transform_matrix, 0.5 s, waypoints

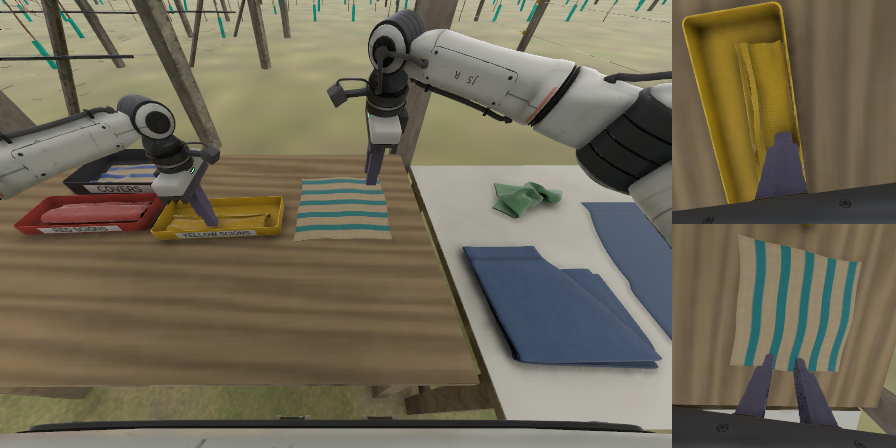R 589 -83 147, 18 0 -98, 98 0 18, 28. L 531 318 47, 0 0 -100, -100 -5 0, 0. Base. Head 0 49. Camera 148 0 471, 66 0 -75, 0 -100 0
right matrix: -0.003 0.984 0.176 0.589 1.000 0.002 0.004 -0.083 0.003 0.176 -0.984 0.147; gripper: 0.028
left matrix: 0.053 -0.999 0.003 0.531 -0.999 -0.053 0.002 0.318 -0.002 -0.003 -1.000 0.047; gripper: 0.000
base: 0.000 0.000 0.000
head: 0.000 0.851

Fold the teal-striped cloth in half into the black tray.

right matrix: -0.003 0.984 0.175 0.589 1.000 0.002 0.004 -0.082 0.003 0.175 -0.984 0.146
left matrix: 0.055 -0.998 0.014 0.547 -0.999 -0.055 0.000 0.301 0.001 -0.014 -1.000 0.090; gripper: 0.023
head: 0.002 0.851
